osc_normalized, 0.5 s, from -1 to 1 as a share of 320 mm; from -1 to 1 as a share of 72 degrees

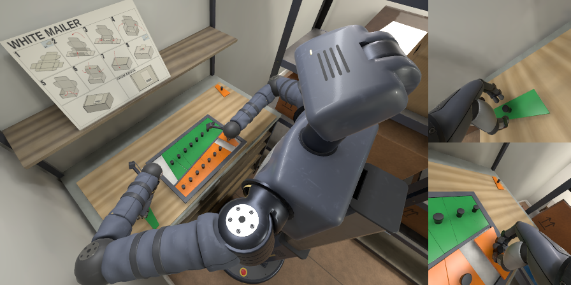R 381 -204 60, 0 0 -100, 40 -92 0, 6, tips 15 34 124, 24 54 125, 6 57 125, -10 43 56, -22 42 51. L 446 328 58, 0 0 -100, 5 -100 0, 36, tips 15 -21 124, 23 -72 125, 6 -73 126, -10 -41 66, -21 -39 59. Base. Camera 82 324 889, 34 -45 -83, -78 -62 1

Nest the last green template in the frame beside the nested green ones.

[0.008, 0.002, -0.050, -0.003, -0.040, 0.012, 1.00, 0.000, 0.000, 0.000, 0.000, 0.000, 0.000, 0.000, 0.000, 0.000, 0.000, 0.000, 0.000, 0.000, 0.000, 0.000, 0.000, 0.000, -0.070, 0.000, 0.000, 0.000, 0.55, 0.000, -0.020, 0.000, 0.001, 0.028, 0.000, 0.000, 0.032, 0.000, 0.000, 0.000, 0.000, 0.000, 0.000, 0.000, 0.000, 0.000, 0.000]
